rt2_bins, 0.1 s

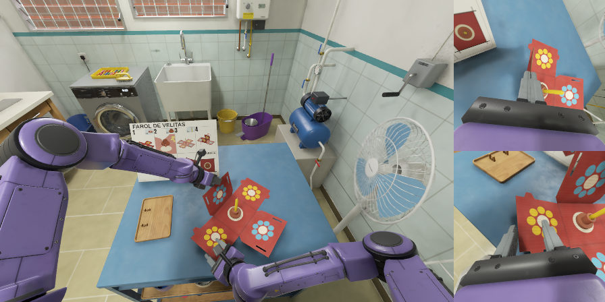R 354 74 835, 56 55 -62, 81 -51 28, 50. L 597 92 918, 42 -51 -75, -50 -82 28, 1. Base. Camera 133 8 1520, 74 7 -67, 9 -100 0

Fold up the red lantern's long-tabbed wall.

0 132 125 137 127 127 127 119 128 128 128 128 128 128 255 128 128 128
